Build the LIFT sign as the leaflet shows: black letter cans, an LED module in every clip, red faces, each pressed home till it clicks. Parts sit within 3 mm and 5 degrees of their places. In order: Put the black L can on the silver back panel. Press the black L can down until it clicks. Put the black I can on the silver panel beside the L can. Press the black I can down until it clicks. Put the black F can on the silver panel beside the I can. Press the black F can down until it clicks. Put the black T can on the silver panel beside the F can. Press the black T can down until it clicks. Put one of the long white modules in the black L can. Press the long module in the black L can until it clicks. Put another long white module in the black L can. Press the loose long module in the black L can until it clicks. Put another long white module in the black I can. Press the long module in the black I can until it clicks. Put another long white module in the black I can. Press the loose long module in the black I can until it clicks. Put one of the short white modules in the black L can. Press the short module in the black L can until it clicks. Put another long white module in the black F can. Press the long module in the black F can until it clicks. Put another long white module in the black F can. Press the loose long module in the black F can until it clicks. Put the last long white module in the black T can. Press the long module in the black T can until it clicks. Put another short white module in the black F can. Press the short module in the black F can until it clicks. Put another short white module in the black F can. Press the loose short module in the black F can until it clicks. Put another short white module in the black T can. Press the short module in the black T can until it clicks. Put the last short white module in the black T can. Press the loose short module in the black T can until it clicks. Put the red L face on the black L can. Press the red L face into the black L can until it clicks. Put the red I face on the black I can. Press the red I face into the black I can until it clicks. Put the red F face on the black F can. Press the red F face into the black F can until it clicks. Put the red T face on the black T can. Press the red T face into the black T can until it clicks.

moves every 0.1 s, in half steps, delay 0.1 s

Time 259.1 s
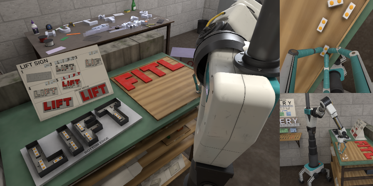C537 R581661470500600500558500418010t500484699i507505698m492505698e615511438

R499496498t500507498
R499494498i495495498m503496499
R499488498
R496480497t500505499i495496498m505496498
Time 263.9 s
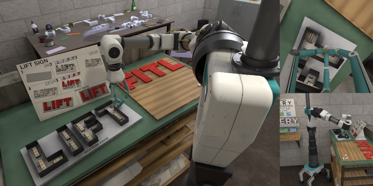C537 R461647427500600499564499423003t500487698i504504697m494504697e540586465

R390496456501498502500
R400496460501496502500
R412498465
R421498470e425492474
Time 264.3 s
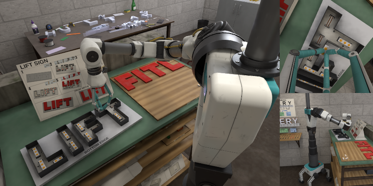C537 R442647420500600499565499424004t500487698i504504697m495504697e521592458

R431500473e437486480
R442500477
R457506481
R469510486
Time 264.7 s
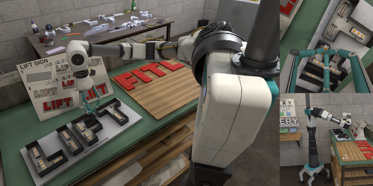C537 R431648416500600500565500424004t500487698i504504697m495504697e511591454

R481512489
R490510494
hold
hold
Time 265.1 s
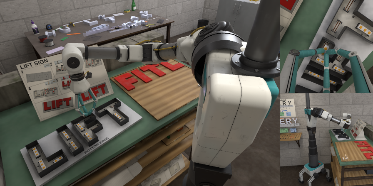C537 R429650415500600500565500424004t500487698i504504697m495504697e509592452

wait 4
R504496498
R505496497
hold
R503498496
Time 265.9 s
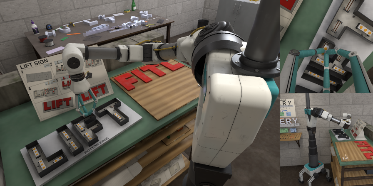C537 R429650415500600500565500424004t500487698i504504697m495504697e509592453

hold
hold
R502506499499498498500
R502516499498498496500
R502524499496498495500
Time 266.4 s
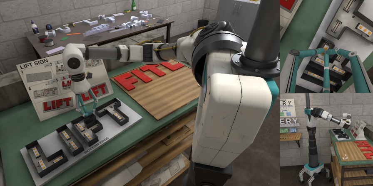C537 R429651415501600499566499425004t500487698i504504697m495504697e509592452

R501526497
R502524499496500497500
R502518499
R502512499
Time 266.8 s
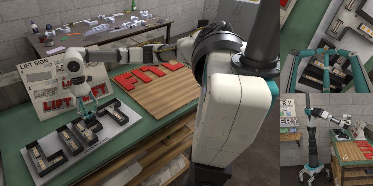C537 R429656415503600497566496425004t500487698i504504697m495504697e509594452

R501506497
R501504497
hold
R497500495
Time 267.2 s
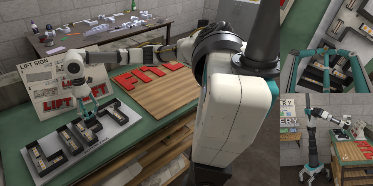C537 R429657415503600497566496425004t500487698i504504697m494504697e509594452

R496500493
R495500494
R496498497
R497498499500496500500
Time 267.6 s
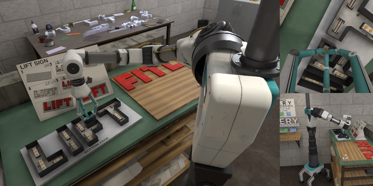C537 R429657415503600497566496425003t500487698i504504698m495502697e508594451

R499498503
R501498502501500502500m505499499
R502498499504508503500i494494497
R504500498504504505500
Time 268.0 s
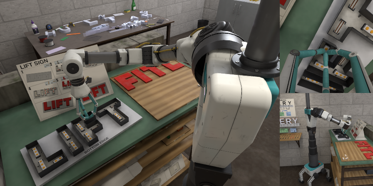C537 R428657416502600497566496425001t500489697i504506698m496500696e509594451

R503500496504496505500
R503500496504496503500
R503500496503502501500
R503502496
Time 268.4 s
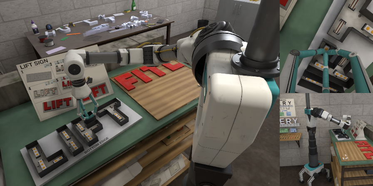C537 R428657416500600499566499425001t500489698i504505698m496500696e509594452

R503502496500500500500
hold
hold
hold
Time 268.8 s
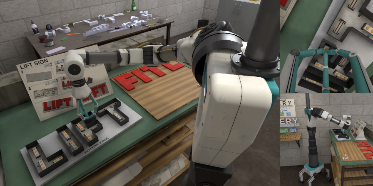C537 R428657416501600499566499425001t500489698i504505697m496499696e509594452

R503498496
R503496496t500503500i498496499m501502500
R503494496t500499501i504499501m496505502
Rt500498502i508502502m492508503
R501490497t500497501i509502502m493507503
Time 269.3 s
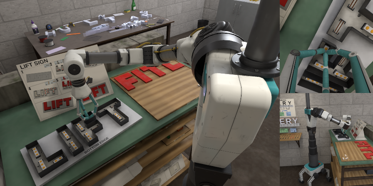C537 R429657416501600499566499425006t500487699i506504698m492504698e509594452

R499486498t500501501i504501502m500501502
R497486499501500502500t500505500i501501501m503499501
R497490499m505497500
R498496501t500505500m505497500
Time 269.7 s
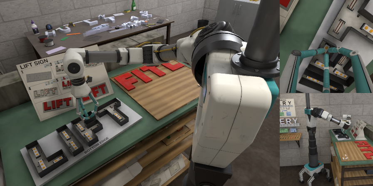C537 R428655416500600499566500425007t500491699i511506700m493504700e509593452

Rt500505500m505497500
R500502500t500505500
R501502497t500503499i496498498m504498498
R501506497t500505498i492495498m507495497
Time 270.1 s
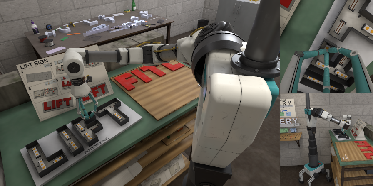C537 R428656416500600500566500425002t500494700i510506700m496504700e509593452

R501510497
R501514497
R501516497i496498498
R502520499t500506498i494497498m508494497
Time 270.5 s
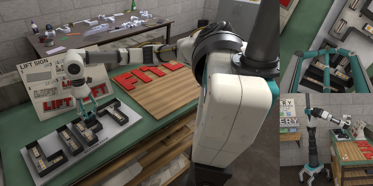C537 R428657416499600499566500425000t500495699i507503699m497503699e509594452

R502524499t500509497i489495496m512492495
R502524499t500509497
hold
hold
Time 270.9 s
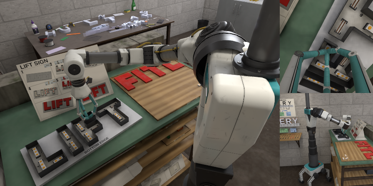C537 R427657416499600499566500425000t500495699i507503699m498504699e509594451

R504514500
R504502500t500508497i490495496
R504480500t500503498i494497497m506495497
R507456501t500494500i503502500m495501500
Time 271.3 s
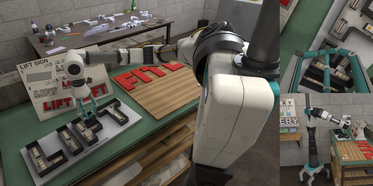C537 R428657416500600499566500425000t500495699i506503699m497503699e509594452

R518444505t500488501i508505501m489505500
R537448511t500489501i508506501m489506500
R565468524502502499500i506504501
R589482537
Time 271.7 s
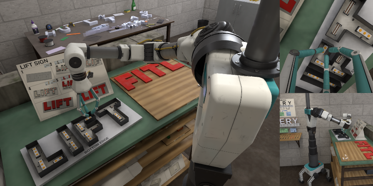C537 R433649418500600500566500425020t500483700i514508699m486508699e513590455

R611492546
R622496550499502498500
R627498551
R627498551499504498500
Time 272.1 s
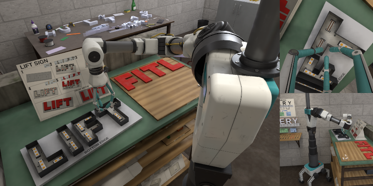C537 R452648427500600500565500424021t500483700i515509699m485509699e533586465

R627498551
R627496551
R627498551499502498500
R626496552
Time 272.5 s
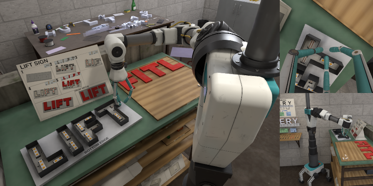C537 R474648437500600500564500423022t500483700i515509699m485509699e556572471

R626498552499502498500
R626496552500502500500
R627496551500504500500
R627496551
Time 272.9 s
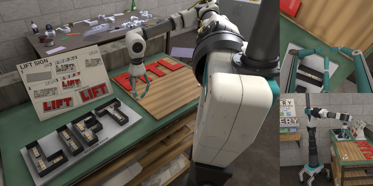C537 R496648447500600500563500422022t500483700i515509699m485509699e576545470

R628496553
R626498554
R626498554500502500500
R626498552498504501500e558412441
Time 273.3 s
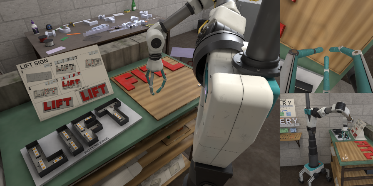C537 R518648456500600500562500421022t500483700i515509699m485509699e587519461

R628496553e558432441
R628496553e559446442
R628498553502502499500e559462447
R626498552
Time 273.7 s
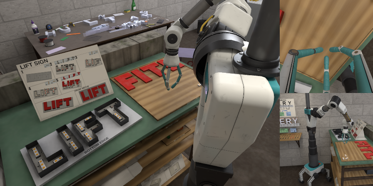C537 R540648466500600500561500420022t500483700i515509699m485509699e597508451

R626498552500504500500
R627498551
R627498551
R626500552502502499500
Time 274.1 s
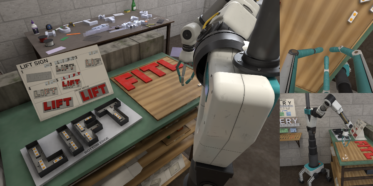C537 R561648476499600499559500419022t500483700i515509699m485509699e608506441

R623504551e559530462
R615510549501502497500e555540471
R597524539e542548486
R573534531e526546503
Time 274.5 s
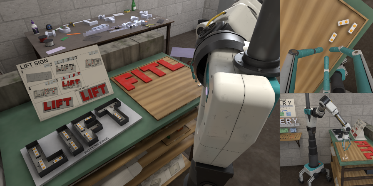C537 R582650485500600500558500419022t500483700i515509699m485509699e618511435

R545536518
R520530508
hold
R499506498
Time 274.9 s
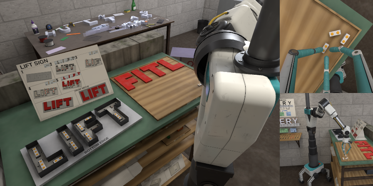C537 R588656487500600500558500419022t500483700i515509699m485509699e619515436

hold
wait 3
R495498498
R493498499
hold
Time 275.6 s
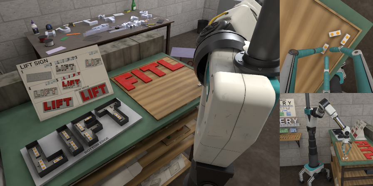C537 R588656487500600500558500419022t500483700i515509699m485509699e619515437

hold
hold
R498502496
R498508496
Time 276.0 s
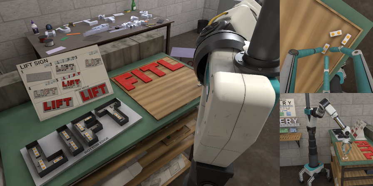C537 R587656487500600500558500419022t500483700i515509699m485509699e619515437

R496514497
R497516499
R497516499
R499514498
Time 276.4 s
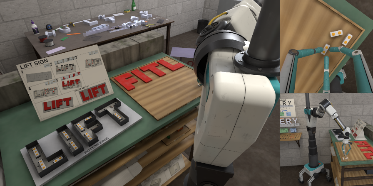C537 R587659487500600500558500419022t500483700i515509699m485509699e618517439

R499510498
hold
hold
R496500497
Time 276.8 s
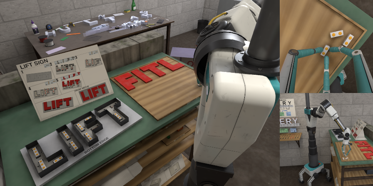C537 R587661487500600500558500419022t500483700i515509699m485509699e618518439

Rt500505500i496497500m503498500
hold
Rt500505500i496497500m503498500
Rt500500499i495497499m504497500
R499498498i495497499
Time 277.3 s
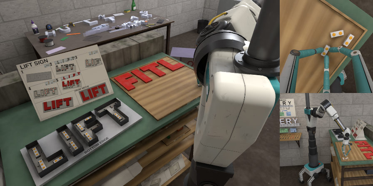C537 R587661487500600500558500419017t500485700i513508700m487508700e618518440

Rm504497500
Rt500506499i496497498m503497498
Rt500510497i492495496m508495496
R499496498
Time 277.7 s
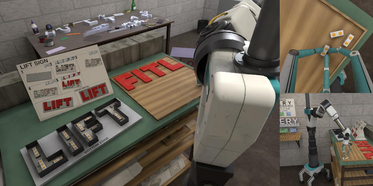C537 R587661487500600500558500419011t500485699i508506699m491506699e618518439

R498494496
R498488496
R497480499t500506499i495495498m504496498
R497472499i494495498m505495498
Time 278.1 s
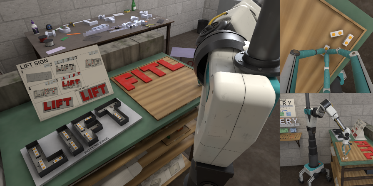C537 R587660487500600500558500419005t500489698i505505697m494505697e618517439

R499470498
R498476496t500507498
R498484496
hold
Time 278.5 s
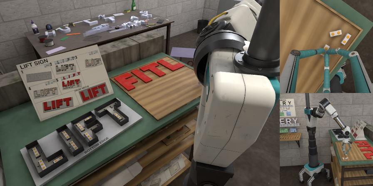C537 R587656487500600500558500419004t500488699i505505698m494505697e618514437

hold
hold
R497494499
R497490499
R494480496
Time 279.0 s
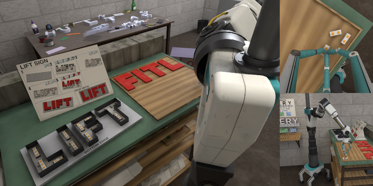C537 R587655487500600500558500419004t500488699i505505698m494505697e618514437

R489472492
R478466486
R468466480
R453470472
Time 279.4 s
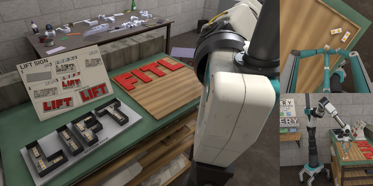C537 R584650486500600500558500419004t500488699i505505698m494505697e618510435

R441474466
R428482457500498500500e477488513
R418488451e472490520
R406492444498498501500e461492530
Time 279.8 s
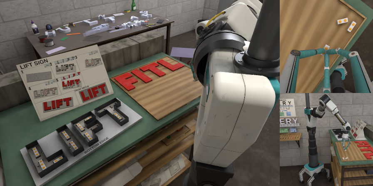C537 R573647479501600500559500419004t500488699i505505698m494505697e613506436

R397494439498498501500e450490540
R388498434e443496548
R383498433
R381498429501498502500
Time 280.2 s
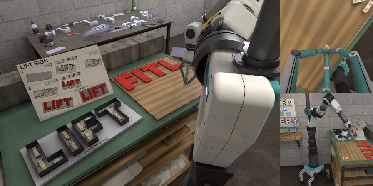C537 R555647469500600500559500420004t500488699i505505698m494505697e604503443

R381498429
R380498427498496501500
R380498427
R380500427e447562561
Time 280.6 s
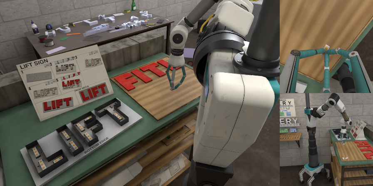C537 R534647457500600499561499421004t500488699i505505698m494505697e592506452

R381500429500498500500e451578564
R381498429e451598564
R381498429501498502500
R383498428501498502500
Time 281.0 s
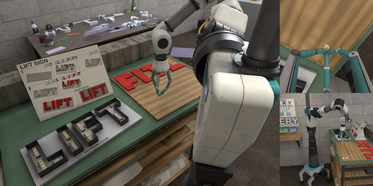C537 R514647445500600499562499421004t500488699i504505698m494505697e583521463

R383498428
R383498428500498500500
R383498428500498500500
R383498428
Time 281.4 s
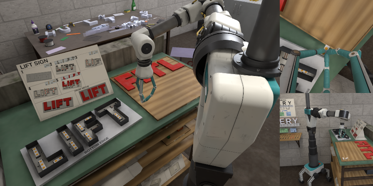C537 R494647433500600499563499422004t500488699i504505698m494505697e571554471

R382498426503498501500e379694484
R382498426503496501500e365656470
R382496426e358620460
R387496428
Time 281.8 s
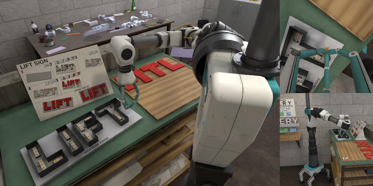C537 R473647421500600499564500423004t500489699i504505698m494505697e548585467

R393498430500498500500e373558458
R400498437e384520467
R408498443501498502500e397494475
R418496451e413492476
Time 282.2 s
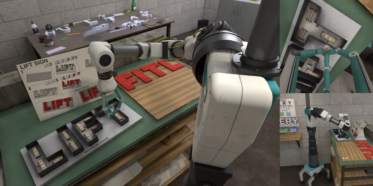C537 R455647410501600499565499424004t500488699i504505698m494505697e526592460

R429498455501498502500e426498471
R440500460e439496476
R448502467e449488482
R461506475e463490487
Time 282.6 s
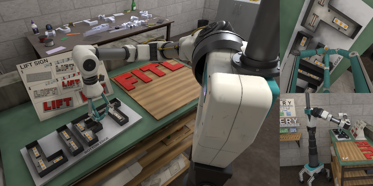C537 R443647403500600500565500424004t500488699i504505698m494505697e513591455

R471510481e475496490
R485510487e489502492
R494510492
hold
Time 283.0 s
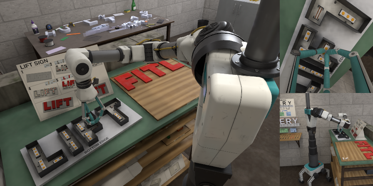C537 R439649401500600500565500424004t500488699i504505698m494505697e509591453

R501502497
hold
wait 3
R505498496
R505498497
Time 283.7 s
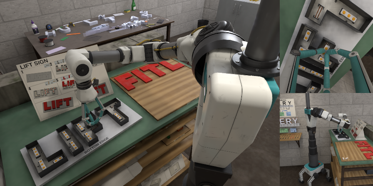C537 R439650401500600500565500424004t500488699i504505698m494505697e510591453

R505498497
hold
hold
R501506497499498498500
R504516498498498496500
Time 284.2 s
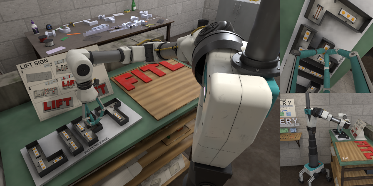C537 R440650401500600500565500424004t500488699i504505698m494505697e510591453

R504526498496500495500
R502528499
R502524499496500497500
R500518500
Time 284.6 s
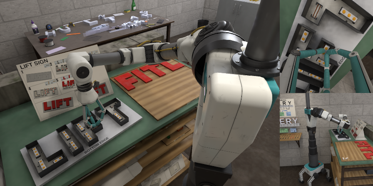C537 R440654401502600498566497425004t500488699i504505698m495505697e511593453

R501510497
R501506497
hold
R501502497
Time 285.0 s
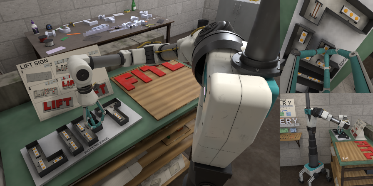C537 R440656401503600497566496425004t500488699i504505698m494505697e511593453

R497500495
R496500493
R495500494
R496500497
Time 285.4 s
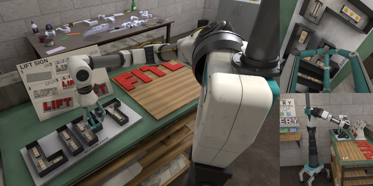C537 R440657400503600497566496425004t500488699i504505698m495505697e510593452

R498500501500496500500
R497500504
R499500503501500502500
R500500500502508504500
